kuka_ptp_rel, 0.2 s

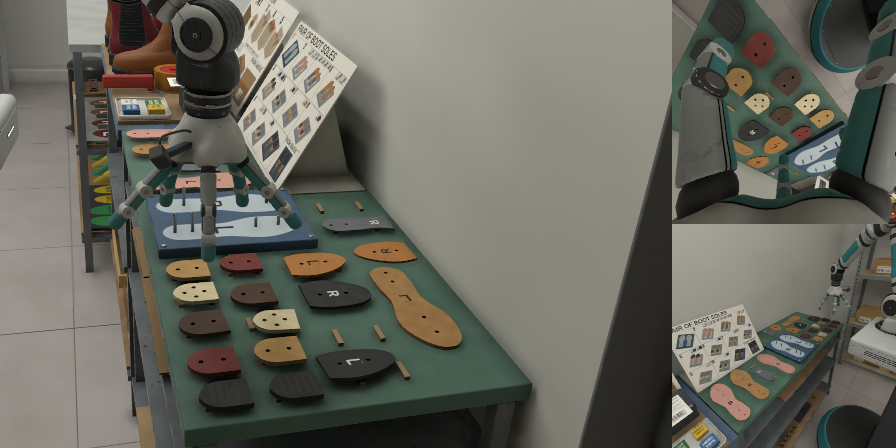R joints 25 13 118 0 49 -115, 467 -190 183, 0 0 -100, 0 100 0, 158, tips 0 -90 147, 113 -37 129, 53 73 147, -53 73 147, -113 -37 129. Torso joints 719. Base. Camera 432 -1163 641, 19 89 -42, 98 -18 8

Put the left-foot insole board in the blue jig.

PTP_REL {A1 0.10, A2 -0.08, A3 0.08, A4 0.05, A5 -0.02, A6 -0.13}
SET_base({forward 21.6, left 40.3, turn_left 0.00})
